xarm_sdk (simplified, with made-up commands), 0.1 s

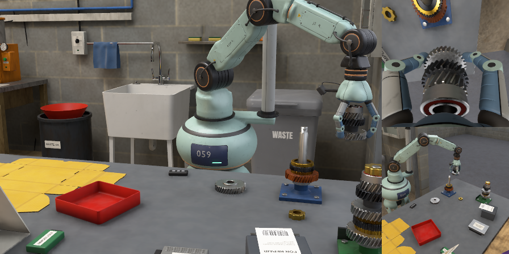R 377 480 199, 0 -1 -100, -76 65 0, 74, tips 0 -45 146, 38 22 146, -39 23 146. Base. Camera 1669 333 487, -95 -24 -22, -24 97 -1
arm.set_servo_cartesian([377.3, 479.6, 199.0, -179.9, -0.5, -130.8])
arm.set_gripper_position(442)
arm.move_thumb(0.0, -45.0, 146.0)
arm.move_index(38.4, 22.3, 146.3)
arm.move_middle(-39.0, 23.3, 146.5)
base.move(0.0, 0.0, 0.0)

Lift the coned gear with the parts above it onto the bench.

arm.set_servo_cartesian([373.4, 499.2, 152.0, -179.9, -0.5, -128.8])
arm.set_gripper_position(352)
arm.move_thumb(0.0, -7.1, 132.0)
arm.move_index(-5.6, -3.8, 122.2)
arm.move_middle(6.1, -4.0, 121.4)
